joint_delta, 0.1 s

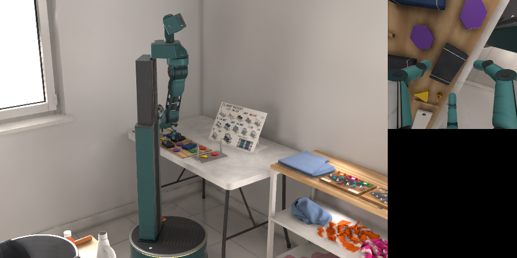R joints -124 15 78 -40 -91 -93, -76 360 64, 0 0 -100, -82 -58 0, 95, tips 0 -56 152, 49 28 152, -48 28 152. Torso joints 743. Base. Camera 601 -2987 1288, -13 94 -32, 99 14 0

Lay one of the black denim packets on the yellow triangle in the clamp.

R500499499500501501501t500500500i500500500m500500500 B500500500
